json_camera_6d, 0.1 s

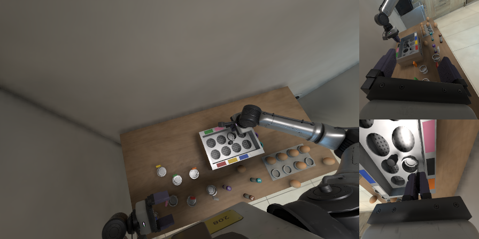R 294 44 760, 0 34 94, -31 -90 32, 8. L -42 318 512, 94 -20 26, 15 96 23, 94. Base. Camera 902, 0 -34 -94
{"right": {"position": [0.294, 0.044, 0.760], "rotation": [-0.951, 0.290, -0.102, -0.308, -0.896, 0.321], "gripper": 0.008}, "left": {"position": [-0.042, 0.318, 0.512], "rotation": [0.300, 0.175, -0.938, 0.146, 0.963, 0.226], "gripper": 0.094}, "base": [0.000, 0.000, 0.000]}

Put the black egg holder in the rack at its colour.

{"right": {"position": [0.294, 0.047, 0.768], "rotation": [-0.951, 0.291, -0.102, -0.308, -0.896, 0.320], "gripper": 0.000}, "left": {"position": [-0.043, 0.318, 0.512], "rotation": [0.300, 0.175, -0.938, 0.146, 0.963, 0.227], "gripper": 0.094}, "base": [0.000, 0.000, 0.000]}
